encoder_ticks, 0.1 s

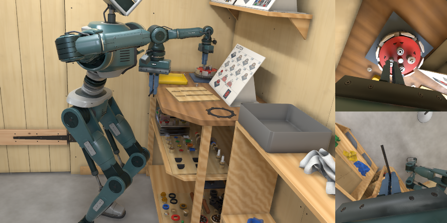R joints 130 73 -114 112 -75 100 -60, 381 -356 1027, 0 0 -100, -99 -13 0, 4. L joints 77 81 -66 60 -97 99 -155, 381 664 947, 0 0 -100, 73 -68 0, 8. Torso joints 343. Base. Camera 758 -1472 1388, -25 90 -35, 95 30 7
3524,2883,756,3324,1200,3183,1368,4,2925,2973,1300,2728,939,3176,281,8,343,0,0,2048

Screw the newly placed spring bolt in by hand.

3524,2881,756,3323,1200,3183,1368,0,2923,2970,1302,2724,937,3175,151,0,343,0,0,2048
